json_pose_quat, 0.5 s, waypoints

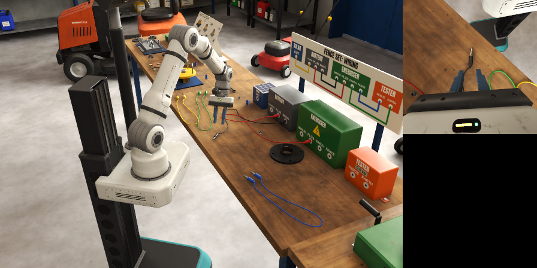R 251 407 916, -2 -42 -91, -100 8 -1, 28. Base. Camera 608 -1095 1801, -24 82 -53, 96 26 -5
{"arm": {"position": [0.251, 0.407, 0.916], "rotation": [0.156, 0.663, -0.717, 0.151], "gripper": 0.028}, "base": [0.000, 0.000, 0.000]}

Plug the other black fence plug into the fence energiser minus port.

{"arm": {"position": [0.246, 0.373, 0.866], "rotation": [0.164, 0.642, -0.736, 0.142]}}
